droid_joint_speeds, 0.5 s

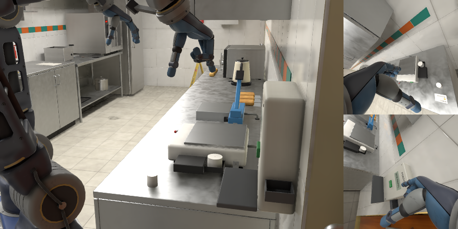R joints -11 -26 -23 106 -2 62 -13, 488 -229 515, 0 0 -100, 100 0 0, 61, tips 13 -11 103, 13 89 104, 5 37 67, -9 34 58. L joints 14 -9 -14 90 16 66 -30, 558 271 539, 0 0 -100, -100 0 0, 81, tips 13 10 103, 18 -89 104, 3 -89 105, -11 -90 102. Torso joints 641. Camera 86 -808 625, 50 82 -28, 85 -52 -1

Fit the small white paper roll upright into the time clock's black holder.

[-0.03, -0.01, 0.10, 0.16, 0.04, -0.16, 0.06, 0.41, 0.000, 0.018, 0.004, -0.001, -0.016, 0.004, 0.001, 0.000, -0.010, 0.000, 0.000, -0.006, 0.06, 0.05, 0.00, 0.04, -0.15, -0.19, 0.06, 0.04, 0.000, -0.007, 0.003, 0.000, 0.006, 0.003, 0.000, 0.006, 0.000, 0.000, 0.006, 0.000, 0.000]
